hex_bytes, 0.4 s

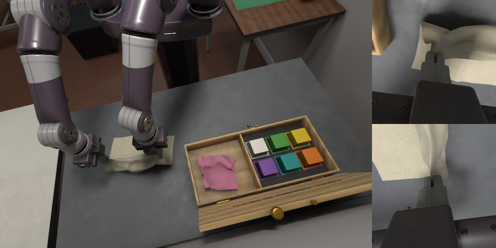R -355 603 191, 0 100 0, 6 0 -100, 2. L -158 594 216, 1 100 0, -100 1 -6, 2. Base. Camera 1475, -9 88 46, 99 10 0

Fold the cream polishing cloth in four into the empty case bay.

7E760F9197F7802896F1E5FF81193A8007FF8A9FFF800800800
